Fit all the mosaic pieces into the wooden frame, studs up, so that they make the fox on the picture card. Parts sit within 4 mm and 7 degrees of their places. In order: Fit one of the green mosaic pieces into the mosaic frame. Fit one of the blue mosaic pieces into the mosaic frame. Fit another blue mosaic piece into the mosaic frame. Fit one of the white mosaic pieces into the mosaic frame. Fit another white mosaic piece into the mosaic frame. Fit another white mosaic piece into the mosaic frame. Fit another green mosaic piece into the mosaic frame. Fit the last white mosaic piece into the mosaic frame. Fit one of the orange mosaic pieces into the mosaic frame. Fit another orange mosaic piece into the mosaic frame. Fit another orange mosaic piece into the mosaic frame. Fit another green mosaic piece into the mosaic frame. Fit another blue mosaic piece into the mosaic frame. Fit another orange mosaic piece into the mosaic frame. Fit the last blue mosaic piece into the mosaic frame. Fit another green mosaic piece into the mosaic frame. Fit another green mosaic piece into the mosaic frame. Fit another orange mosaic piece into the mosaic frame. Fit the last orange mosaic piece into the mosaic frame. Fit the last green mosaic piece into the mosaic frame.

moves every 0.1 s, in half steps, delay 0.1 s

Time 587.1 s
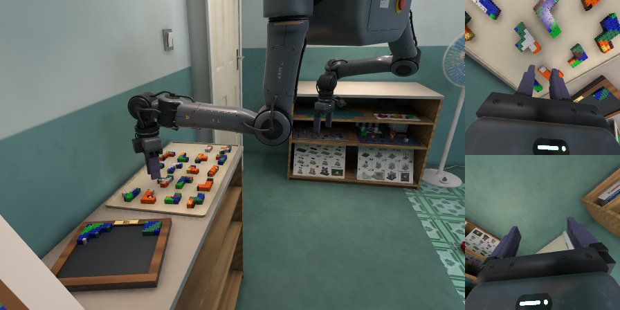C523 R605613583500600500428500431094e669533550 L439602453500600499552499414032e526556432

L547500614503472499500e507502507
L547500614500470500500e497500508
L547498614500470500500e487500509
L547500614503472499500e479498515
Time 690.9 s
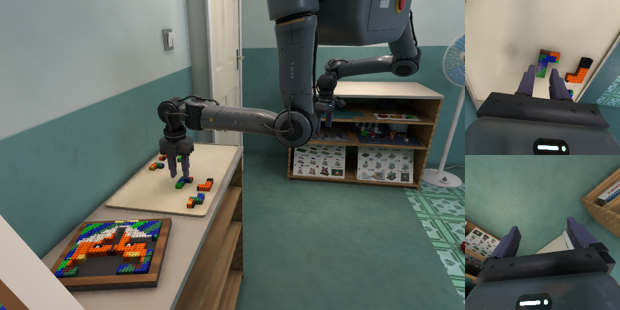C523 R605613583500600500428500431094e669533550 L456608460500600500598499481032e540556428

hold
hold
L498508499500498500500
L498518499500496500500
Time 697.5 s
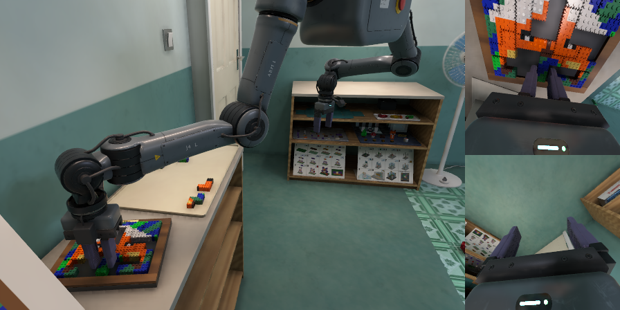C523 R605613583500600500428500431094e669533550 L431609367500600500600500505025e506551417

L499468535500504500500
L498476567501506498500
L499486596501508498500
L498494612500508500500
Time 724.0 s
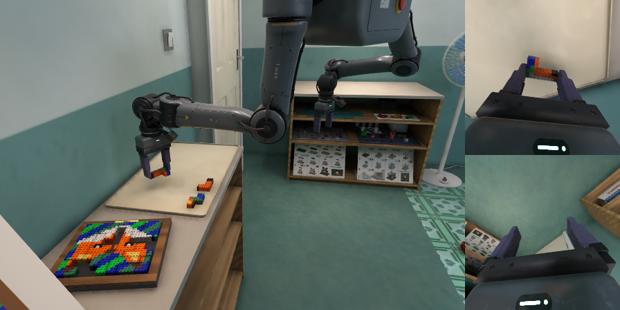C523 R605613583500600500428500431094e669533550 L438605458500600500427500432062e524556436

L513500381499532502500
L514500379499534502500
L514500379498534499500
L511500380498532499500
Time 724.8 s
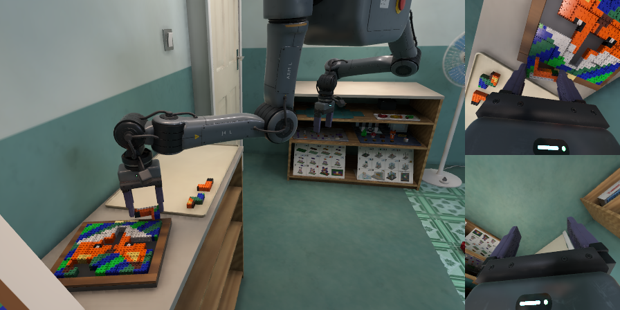C523 R605613583500600500428500431094e670533550 L444605404500600501403500477062e528557437

L510498409500526500500
L505500435500518500500
L503500464498510499500
L502500485498506499500
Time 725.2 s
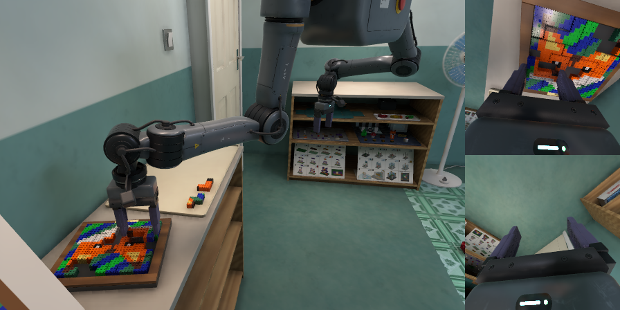C523 R605613583500600500428500431094e670533550 L446605385500600500400500494062e521556433

L500500496
hold
hold
L499508502
L499514502
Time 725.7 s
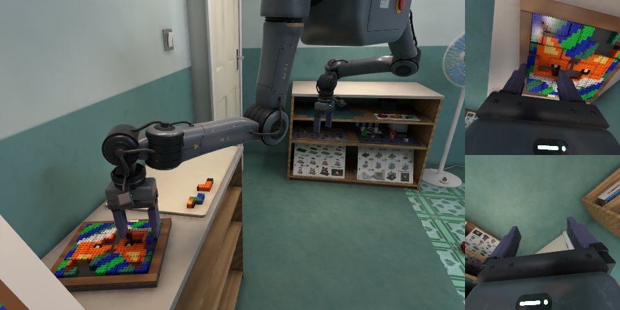C523 R605613583500600500428500431094e669533550 L446605384500600500400500496062e521556432

L499514502
L500514500
L500512500
L500512500
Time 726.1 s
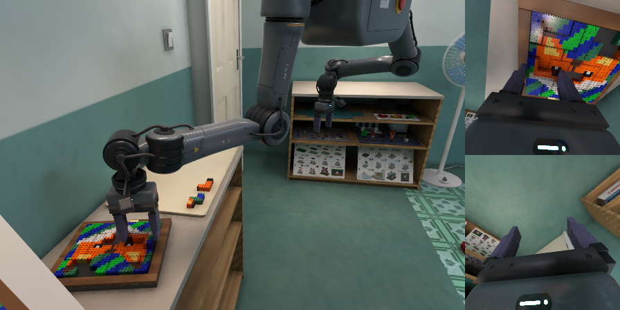C523 R605613583500600500428500431094e669533550 L446608385501600500400501496062e522556431

L499508502
L500504500
hold
hold
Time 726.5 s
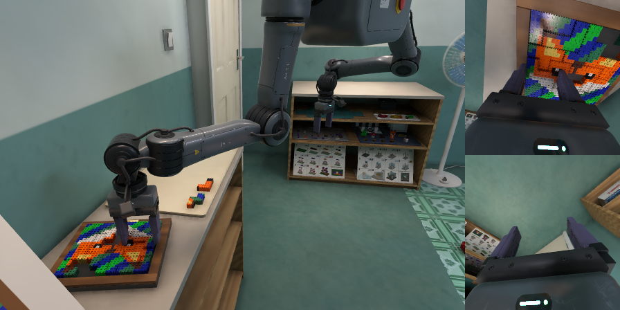C523 R605613583500600500428500431094e669533550 L446610385500600500400500496062e522556431

L500500500
hold
L500500500500500500510
L500500500500500500505
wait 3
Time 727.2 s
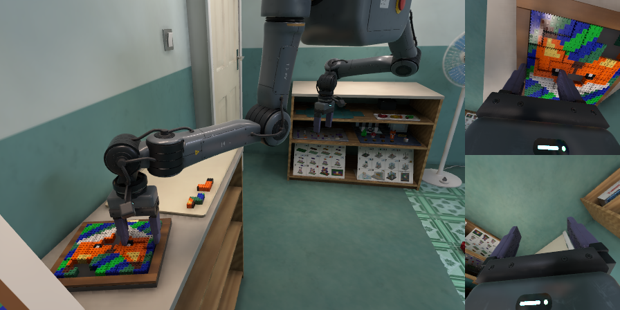C523 R605613583500600500428500431094e669533550 L446610385500600500400500496070e522556430

hold
hold
hold
L500482500
L501466503500498500507
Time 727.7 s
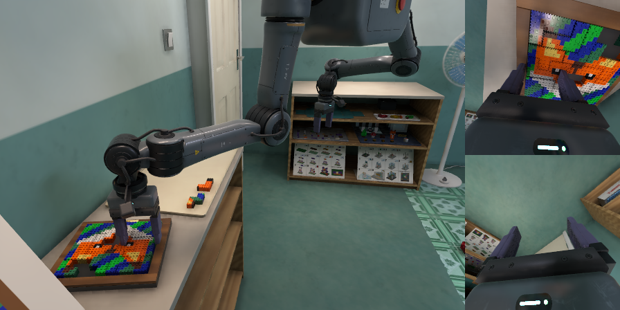C523 R605613583500600500428500431094e669533550 L446610385500600500400500496067e522556431

L495474516500490500500
L490490534500480500500
L487498563500458500500
L487502589500438500500
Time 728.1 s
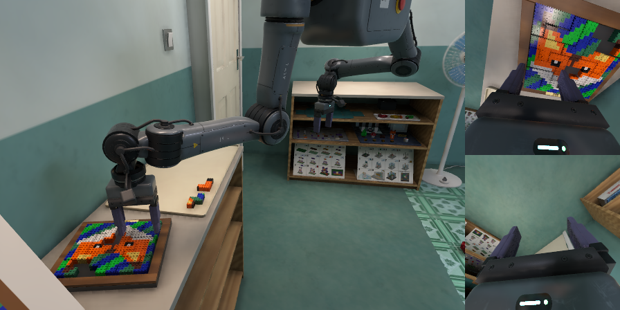C523 R605613582500600500428500431094e669533550 L445605388500600500401500488074e522556433

L493502602500428500500
L503500605500426500500
L515500604502424501500
L528500602502424501500e552498488
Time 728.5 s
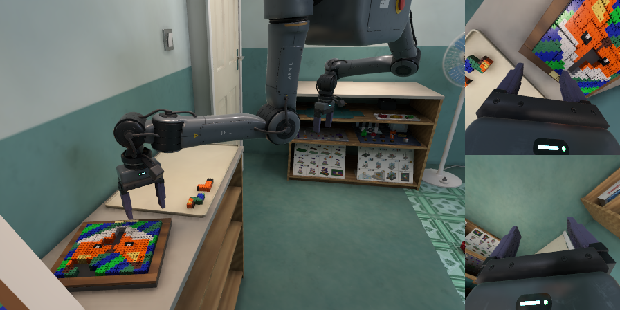C523 R605613583500600500428500431094e669533550 L443605410500600499420500440074e530557434

L542500599500426500500e556496478
L551500596500432500500e554494477
L564502594503446499500e556492474
L575502592503462499500e559488466
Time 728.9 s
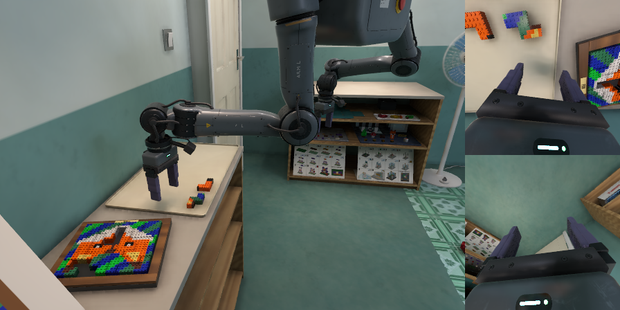C523 R605613583500600500428500431094e669533550 L452605432500600499465499406074e542556430

L586502585500480500500e559484462
L587504576500494500500e553482457
L570508558e537484464
L549510538e522488476
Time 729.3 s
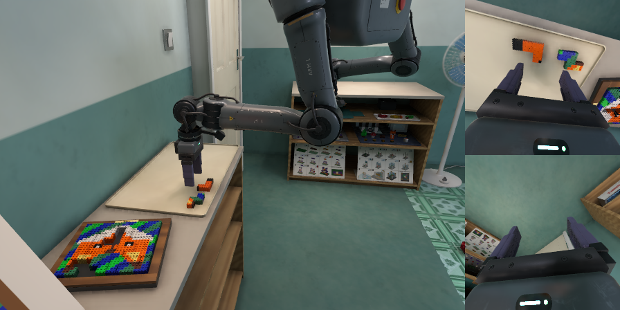C523 R605613583500600500428500431094e669534550 L471606451500600499484499401074e555552420

L525510520e513494491
L508510505501500498500e505498503
L502506501e503500507
L499504502e502500504
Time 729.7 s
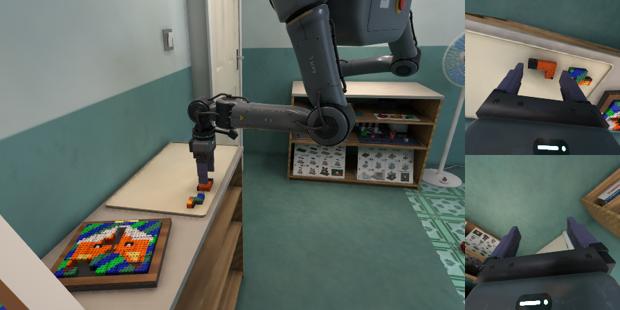C523 R605613583500600500428500431094e669533550 L478608457500600500484500401074e558551416

Le502502501
hold
hold
hold
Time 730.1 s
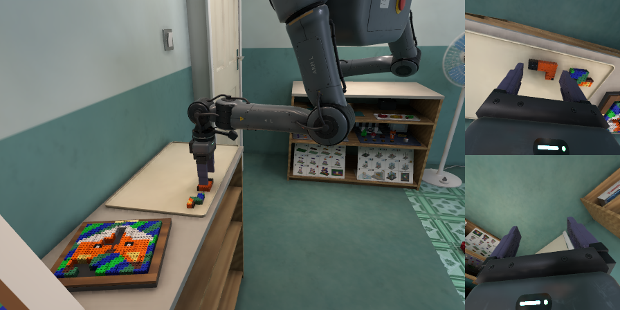C523 R605613583500600500428500431094e669534550 L478608457500600500484500401074e558551417

L500510500500498500500
L500520500500496500500
L500522500500496500500
L500520500
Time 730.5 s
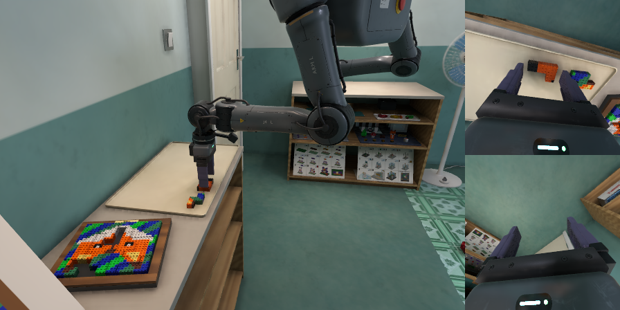C523 R605613583500600500428500431094e669534550 L478611457500600500486500401074e558551417

L500516500
L500508500
L500504500
hold
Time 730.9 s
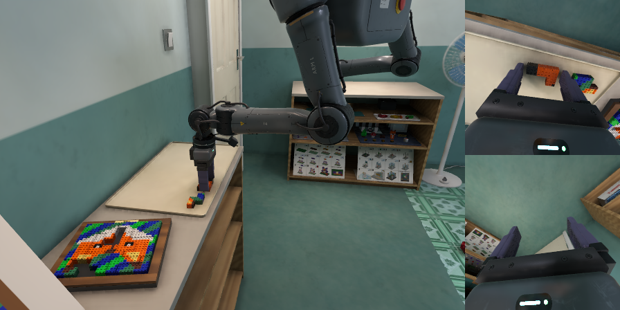C523 R605613583500600500428500431094e669534550 L478614457500600500486500401074e558551419

L500500500500500500477
hold
hold
hold
hold
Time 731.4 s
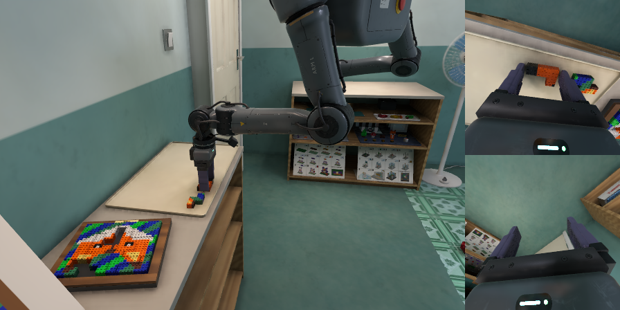C523 R605613583500600500428500431094e669534550 L478614457500600500486500401063e559551419

hold
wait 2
L500482500
L499464497
L491460485500498500500
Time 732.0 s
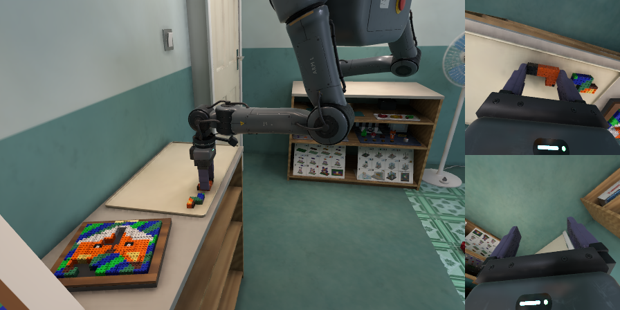C523 R605613583500600500428500431094e669534550 L478613457500600500486500401062e558551418

L479466470
L457478445500496500500
L439490417500492500500
L428498401500492500500
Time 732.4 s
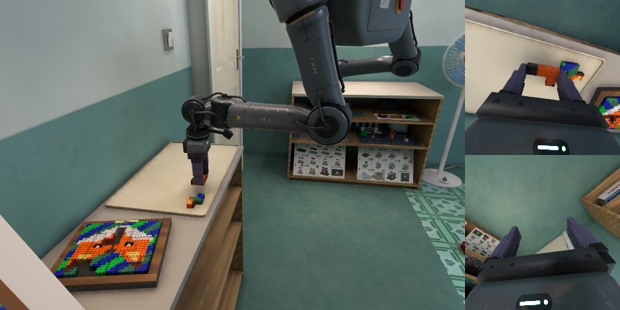C523 R605613583500600500428500431094e669534550 L472605450500600500488500401062e558552421

L424500396497492501500
L423500393497492501500
L422500390497492501500
L423500393499490502500
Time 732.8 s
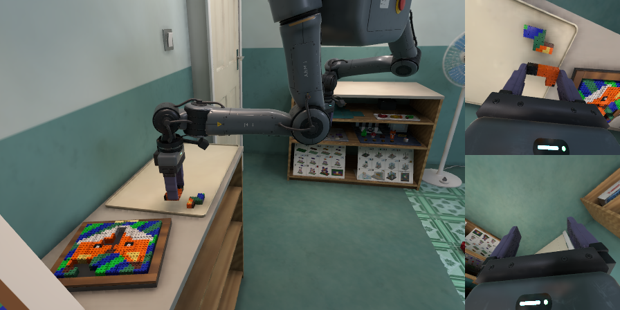C523 R605613583500600500428500431094e670533550 L456605427501600500494500400062e546556430

L422498395499490502500
L424498396497492501500
L428500401497494501500
L440500418499494502500
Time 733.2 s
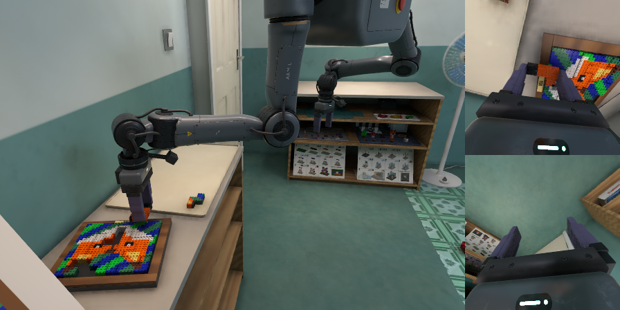C523 R605613583500600500428500431094e670533550 L439605404500600500501500400062e526556429

L457498440499494502500
L476498466
L490500486
hold
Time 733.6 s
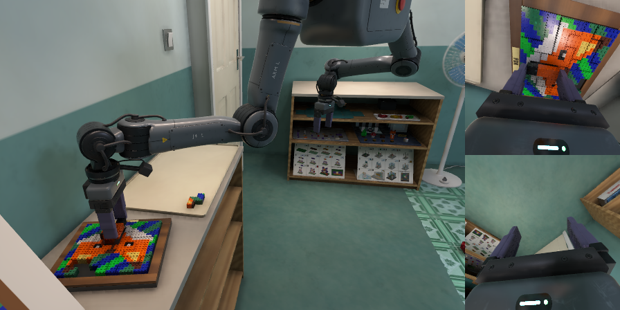C523 R605613582500600500428500431094e670534550 L429605390500600500505500400062e513554424

hold
hold
L498506499
L500514500
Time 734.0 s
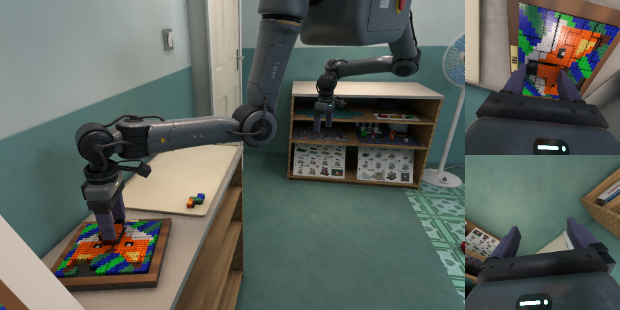C523 R605613583500600500428500431094e669534550 L429605390500600500505500400062e513554424

L500516500
L500514500
L500512500
L500512500
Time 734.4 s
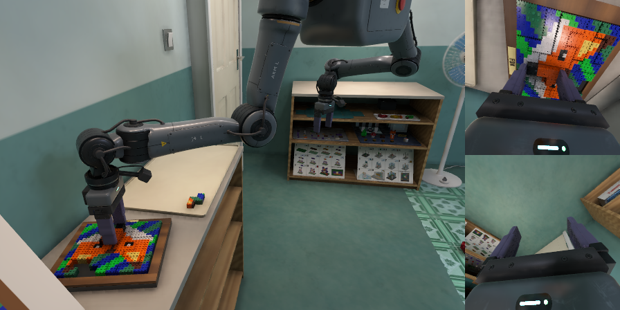C523 R605613583500600500428500431094e669534550 L429609390500600500505500400062e512554424

L500508500
L500504500
hold
hold
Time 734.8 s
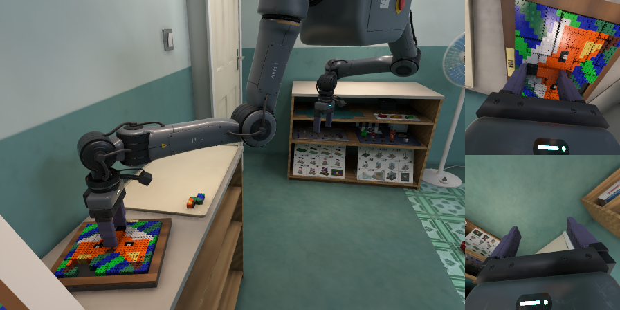C523 R605613583500600500428500431094e669534550 L429610390500600500505500400062e512554425

hold
L500500500500500500510
L500500500500500500505
hold
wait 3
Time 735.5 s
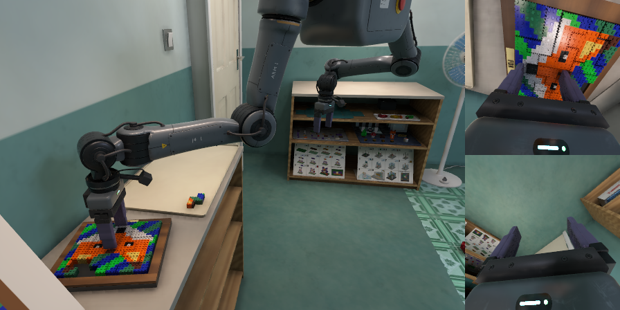C523 R605613583500600500428500431094e669534550 L429610390500600500505500400070e512554425

hold
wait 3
L500482500
L499466502500498500486
L496474510500490500500
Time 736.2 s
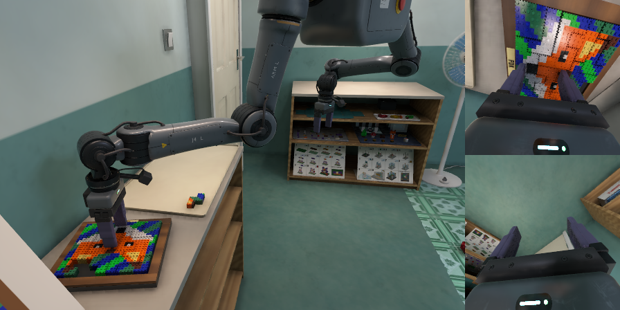C523 R605613583500600500428500431094e669534550 L429609390500600500505500400067e513554425

L496490521501480498500
L496498540501456498500
L497500557500434500500
L505502567500424500500
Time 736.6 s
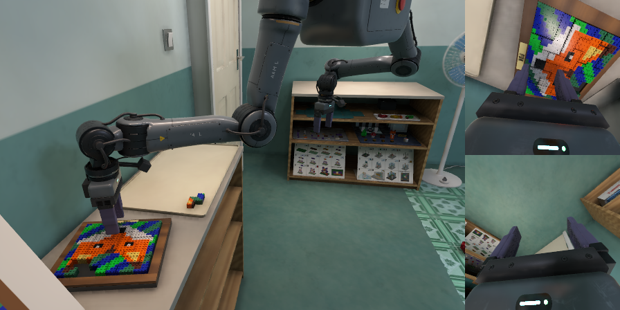C523 R605613583500600500428500431094e669534550 L428605395500600500524500403053e513554424

L517500567500420500500
L531500564500420500500
L542502561500422500500
L554502560500422500500
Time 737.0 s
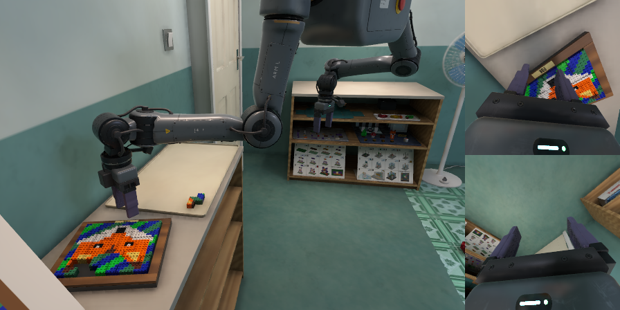C523 R605613583500600500428500431094e669534550 L432605410500600500575500434053e518555424

L567500559503426499500
L581500555503442499500e561498467
L590502552501460498500e569492461
L596504546500480500500
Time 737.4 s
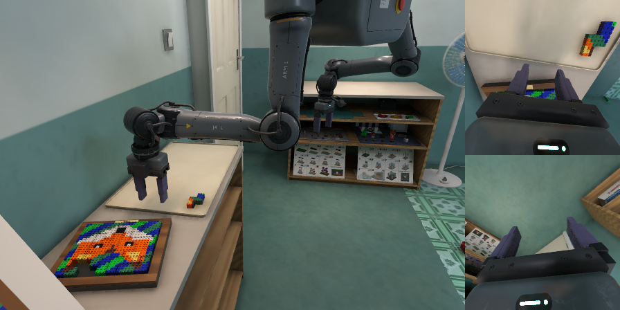C523 R605613583500600500428500431094e669534550 L447605423500600500598500482053e531555419

L598506543500494500500
L581508532501498498500
L556508521
L529510511
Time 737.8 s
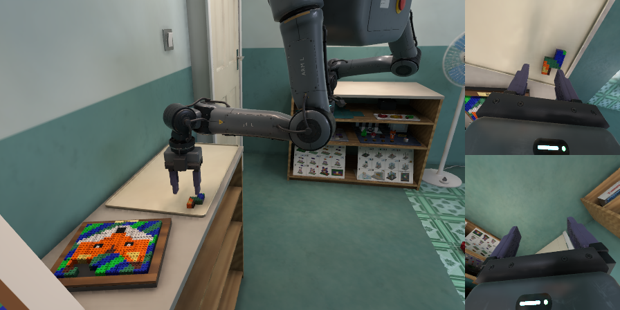C523 R605613583500600500428500431094e669533550 L467606432500600500600500492053e548553413

L510510504
L502508501
hold
hold
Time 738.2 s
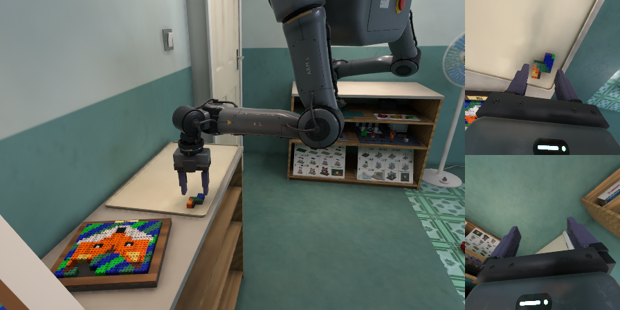C523 R605613583500600500428500431094e669533550 L471608433500600500600500492053e552552415

hold
L499510502
L499520502500502500500
L499522502
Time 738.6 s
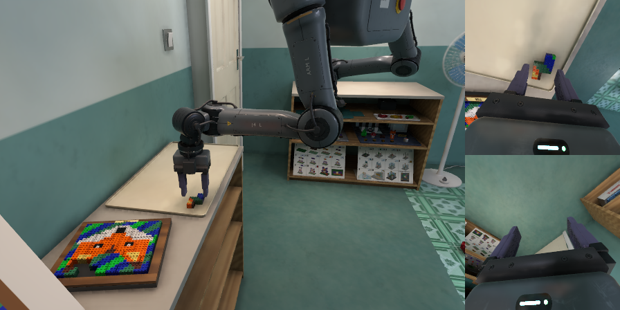C523 R605613582500600500428500431094e669533550 L471610433500600500600500492053e552552416

L499522502
L500516500
L502508501
L500504500
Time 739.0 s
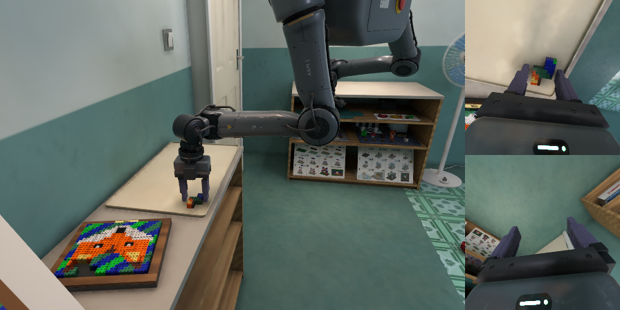C523 R605613583500600500428500431094e669533550 L471614434500600501600500491053e553553423

hold
hold
L500498500500500500477
hold
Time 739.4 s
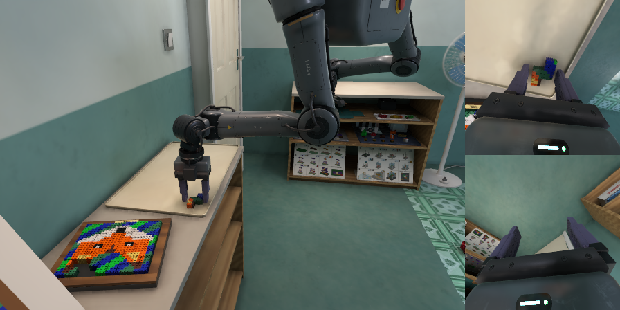C523 R605613583500600500428500431094e669533550 L471614434500600500600500491053e553553424

hold
hold
hold
hold
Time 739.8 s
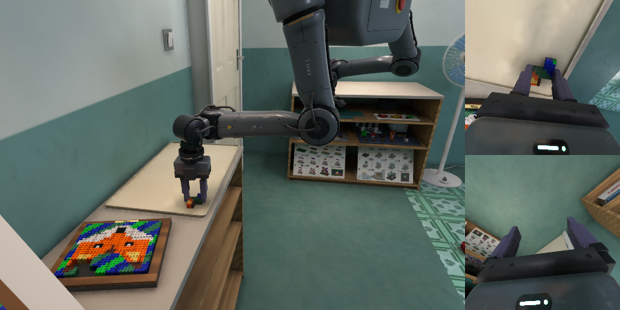C523 R605613583500600500428500431094e669533550 L471614434500600500600500491041e553553424

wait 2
L498482499
L497464498500502500500
L483462489500508500500
L462468478500514500500
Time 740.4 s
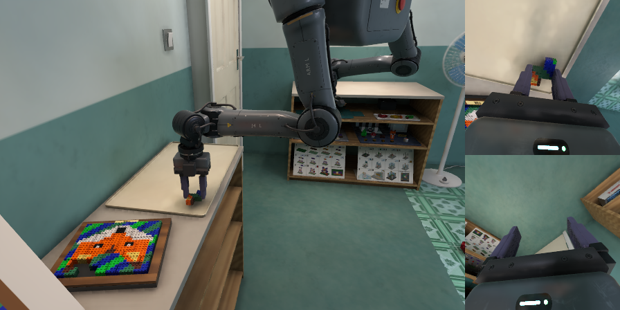C523 R605613583500600500428500431094e669533550 L471610434500600500600500491041e552553417

L427478459500528500500
L397490438500544500500
L387496424500552500500
L393498419500554500500
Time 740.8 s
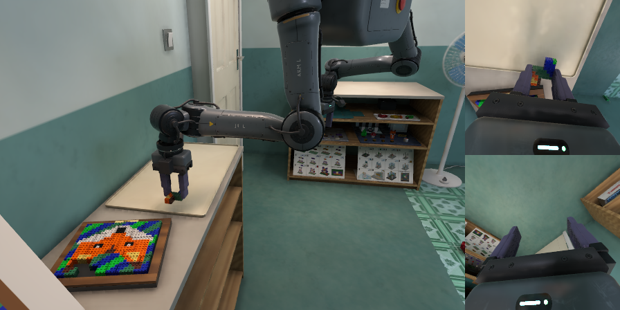C523 R605613583500600500428500431094e670533550 L456605424500600500595500469041e539555418

L405498415499554502500
L416500412499554502500
L430500409497554501500
L440500408497554501500
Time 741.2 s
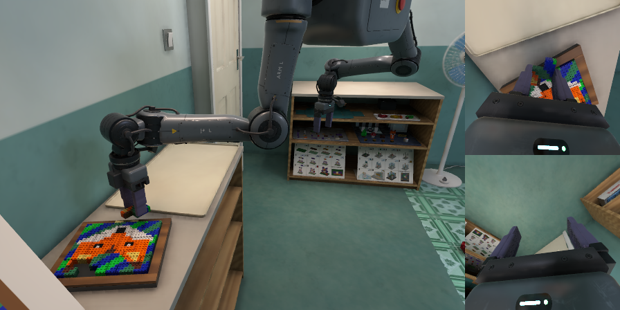C523 R605613583500600500428500431094e670533550 L434605406501600501574500433041e519555424

L452500404499554502500
L462500403499554502500
L474500401499554502500
L486500406499552502500
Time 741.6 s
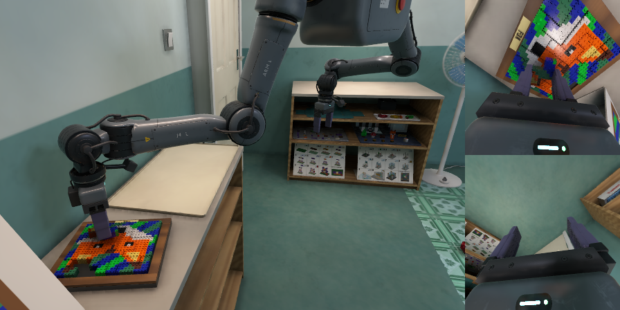C523 R605613583500600500428500431094e670533550 L422605385501600501541500409041e504551420

L494500423499544502500
L500500443497532501500
L504500467497518501500
L502500485500508500500
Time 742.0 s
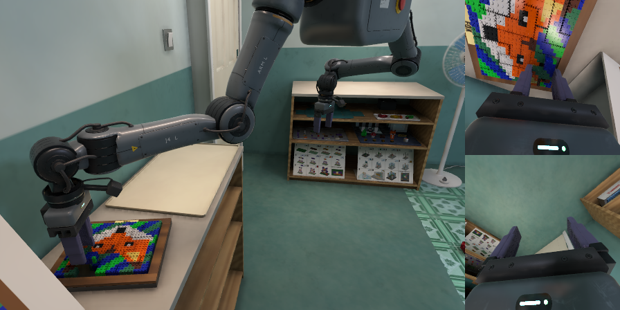C523 R605613582500600500428500431094e670533550 L420605368500600500508500400041e498547414

hold
hold
hold
hold
